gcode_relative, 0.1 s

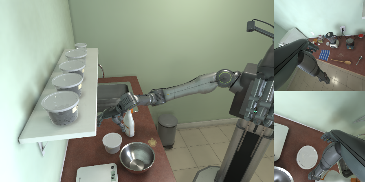R 625 -726 1087, -8 -3 -100, 31 -95 0, 114, tips 18 -24 141, 25 135 142, 5 136 143, -15 137 138, -33 132 116. L 703 -100 1567, 0 0 -100, -100 0 0, 114, tips 18 13 147, 25 -124 148, 5 -124 149, -15 -125 145, -33 -123 122. Camera 1226 -127 1846, -71 -49 -51, -58 82 2

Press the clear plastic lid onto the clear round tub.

M2
